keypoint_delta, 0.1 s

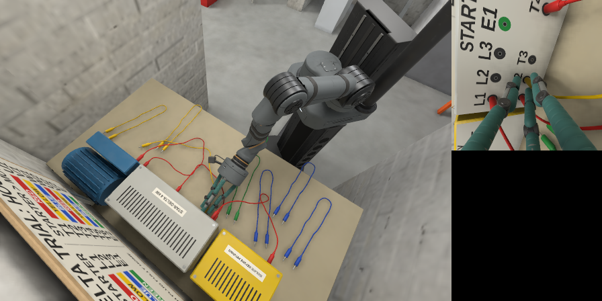R -52 768 144, -58 44 -69, -52 46 72, 24. Base. Camera 831, 2 90 45, 100 -3 0

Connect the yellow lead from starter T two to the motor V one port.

R503500503504497495497503505
